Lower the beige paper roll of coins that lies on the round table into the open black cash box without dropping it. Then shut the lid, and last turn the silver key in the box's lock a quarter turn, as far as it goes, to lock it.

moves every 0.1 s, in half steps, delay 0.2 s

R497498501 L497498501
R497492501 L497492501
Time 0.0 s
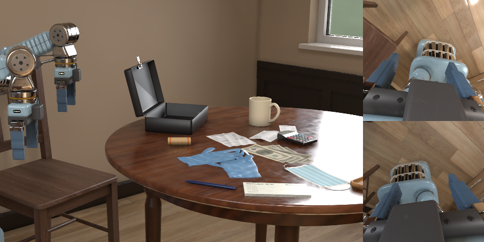C514 R401613603500600500493500400094e329586587 L408606704500600500493500400094e341585725

R498478499e502482501 L498478499e501482498
R500462500e502464501 L500462500e501464498
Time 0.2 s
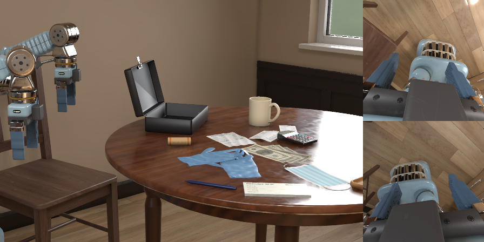C514 R401613603500600500493500400094e329586587 L408606704500600500493500400094e341585725

R499448502e502452501 L500448500e503454499
R497440501e506454502 L497440501e508454496
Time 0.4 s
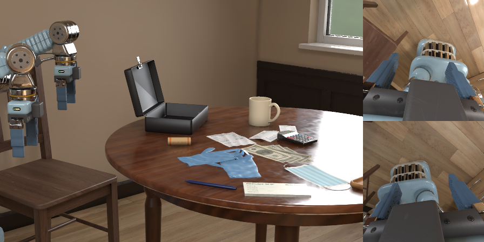C514 R401610603500600500493500400094e330585587 L408603704500600500493500400094e341585725

R498444499e504456501 L497444501e505456496
R498452499e502456501 L498452499e501456498
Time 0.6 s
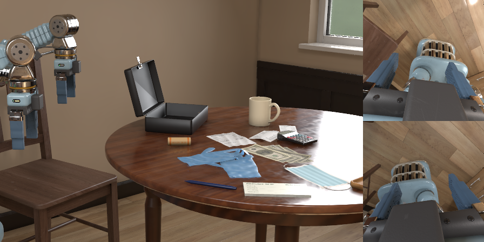C514 R401605603500600500493500400094e330580587 L408598704500600500493500400094e341580725

R499454502e502456501 L500454500e501456498
R499456502e500456500 L497456501e500456500
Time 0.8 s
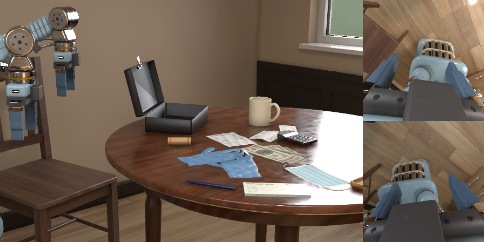C514 R401599602500600500493500400094e330575587 L408592704500600500493500400094e342575725

R498466499e497456498 L497464501e494454506
R497482501e495472497 Le494472506
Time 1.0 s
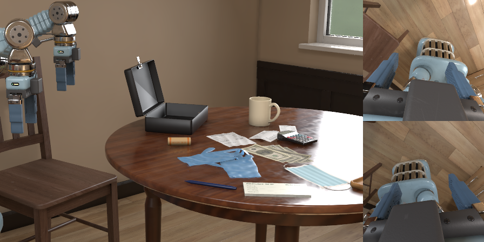C514 R401595603500600500493500400094e330571587 L408588704500600500493500400094e342571724

hold
hold
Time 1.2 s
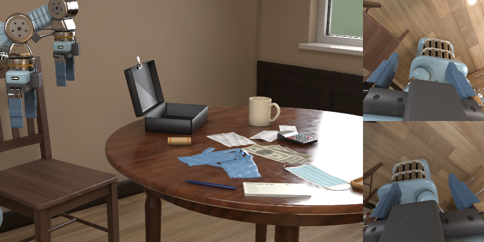C514 R401592603500600500493500400094e330566587 L408585704500600500493500400094e341566725

hold
hold
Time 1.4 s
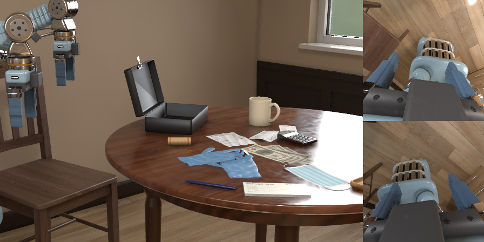C514 R401592603500600500493500400094e329565587 L408585704500600500493500400094e341565725

hold
L515502503504490491497
L532506507507478483494
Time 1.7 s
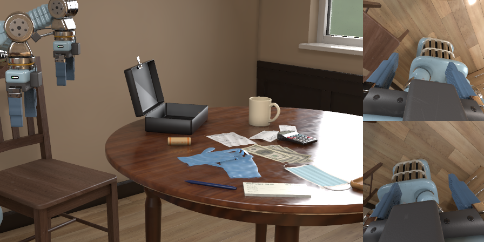C514 R401592603500600500493500400094e329565587 L408585704500600500493500400094e341565725

L541510511510472478500
L543510512511470476496
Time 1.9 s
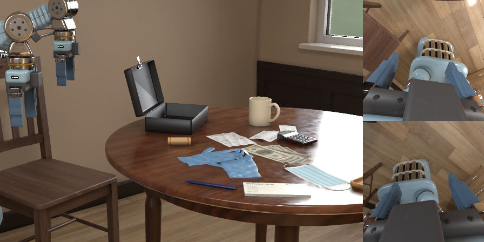C514 R401592603500600500493500400094e329565587 L409585704502600501495501400091e341565725

L544510513511470473500
L545508511511470473497
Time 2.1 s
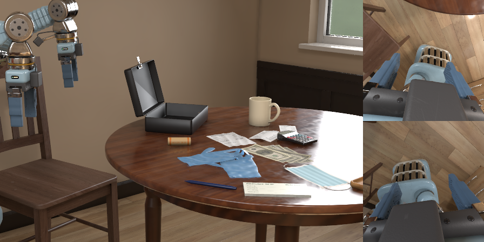C514 R401592603500600500493500400094e329565587 L413587705509600505506504400088e341565725

L544508513511470473500
L543510512511468473497
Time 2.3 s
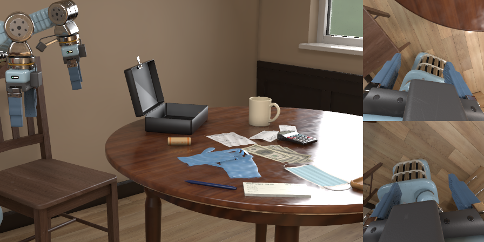C514 R401592603500600500493500400094e329565587 L418588706517598510516507402084e340564725

L543510512511468473500
L543508512512470474496
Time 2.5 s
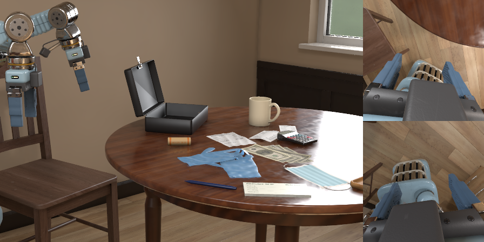C514 R401592603500600500493500400094e329565587 L423589707524596516528509404081e340564725

L543508512512470474500
L542508513511470473497
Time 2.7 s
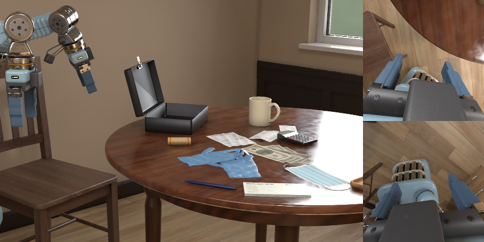C514 R401592603500600500493500400094e329565587 L427591709530593522539509408078e340564724

L542508513511470473500
L542508513511470473496
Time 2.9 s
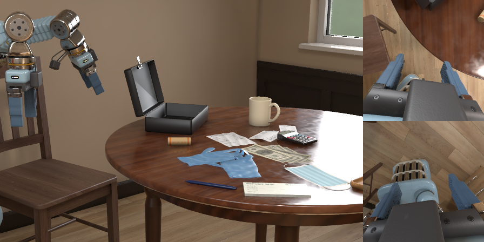C514 R401592603500600500493500400094e329565587 L432592710535589530549509413074e341564723

L542508513512470474500
L540506515512470474497
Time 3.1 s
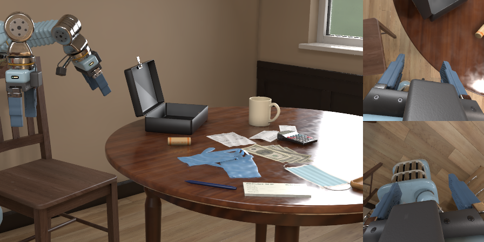C514 R401592603500600500493500400094e329565587 L436593711540584537559507420071e342565721

L538506511512470474500
L538506511511470473500
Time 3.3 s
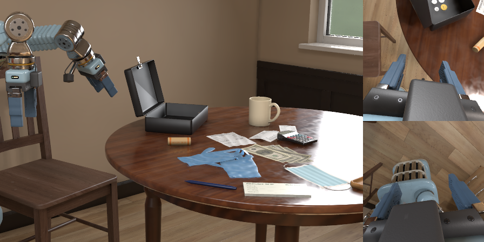C514 R401592603500600500493500400094e329565587 L441594713542579544568505427067e344565719

L537506513511470473500
L537508517511468473496
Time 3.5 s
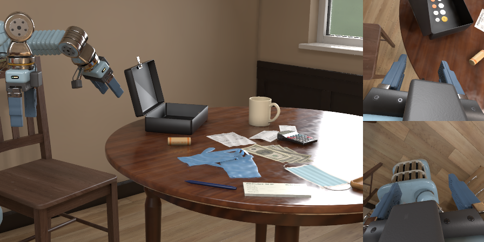C514 R401592603500600500493500400094e329565587 L445595714544573552576501435064e347566716

L532506521512468474500
L528506526512470474500
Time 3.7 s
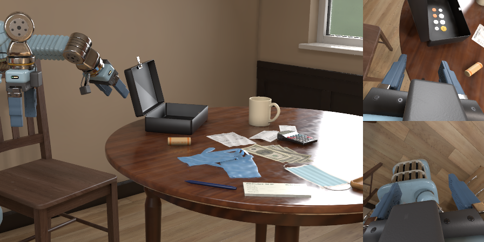C514 R401592603500600500493500400094e329565587 L449596715544567559582496443064e350567713

L522506532512470474500
L516506537511472476500
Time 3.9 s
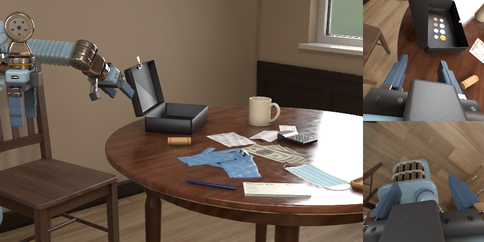C514 R401592603500600500493500400094e329565587 L452597717543561567588491453060e354568709

L509504537510474478500
L505502532508480481500
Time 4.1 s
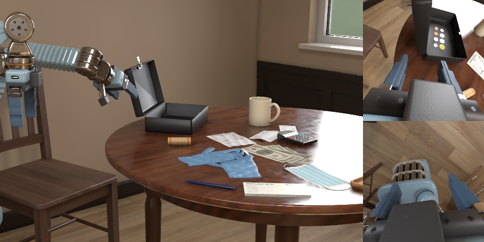C514 R401592603500600500493500400094e329565587 L455598720540554574591484462060e357570706

L502500518505488489500
L500498507
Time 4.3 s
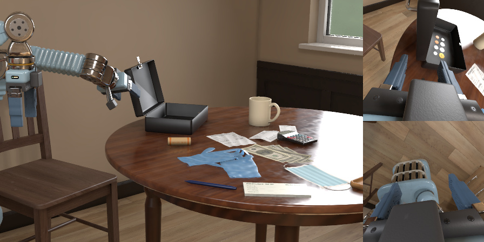C514 R401592603500600500493500400094e329565587 L456599724537549579593478470060e359571705

hold
hold
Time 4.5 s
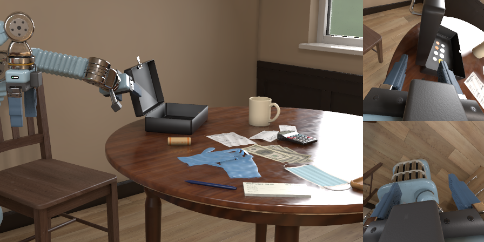C514 R401592603500600500493500400094e329565587 L457599726535545582593475474060e360572704

hold
hold
L496494502
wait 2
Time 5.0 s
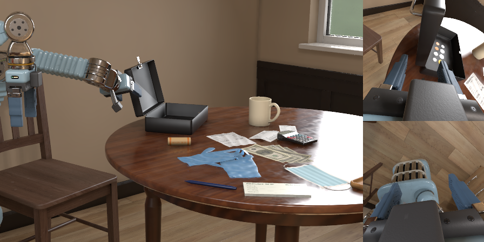C514 R401592603500600500493500400094e329565587 L457599726535545582593475474060e360572704

hold
L507506526
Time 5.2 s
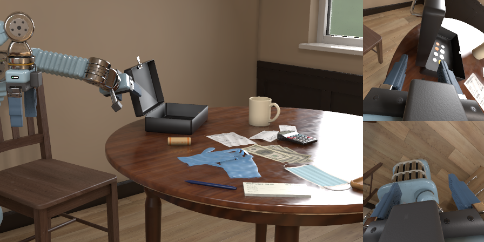C514 R401592603500600500493500400094e329565587 L457599726535545582593475474060e360572704

L516514552500500500496
L522520568
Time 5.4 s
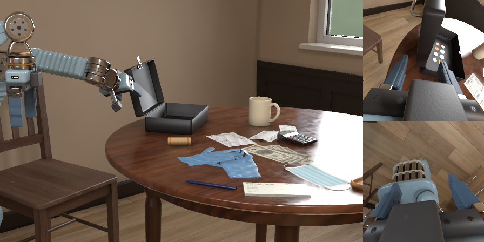C514 R401592603500600500493500400094e329565587 L457599726535545582593475474060e360572704

L522520565498500499490
L518516560
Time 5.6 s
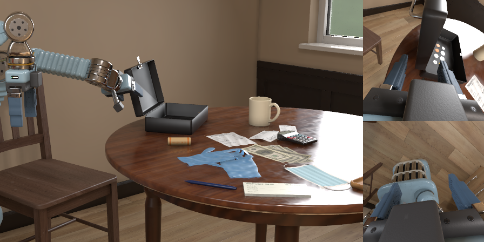C514 R401592603500600500493500400094e329565587 L458600731535545582593475474060e361572706

L513512549
L507504529
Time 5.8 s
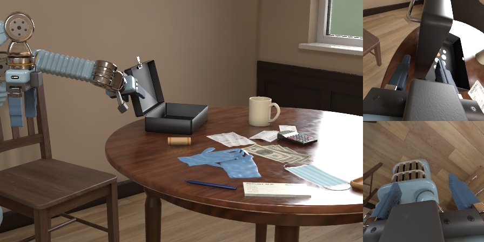C514 R401592603500600500493500400094e329565587 L461603738535545582593475475050e362573708

L502500511
hold
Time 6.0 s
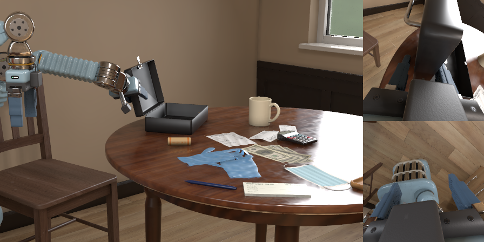C514 R401592603500600500493500400094e329565587 L462604743535546582593474475050e363573710

L498496499500500500460
L498496499500500500460
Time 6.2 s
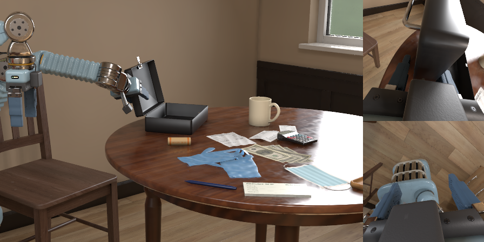C514 R401592603500600500493500400094e329565587 L463605744535546582593474475050e363574710

L498498499500500500460
L498498499500500500466
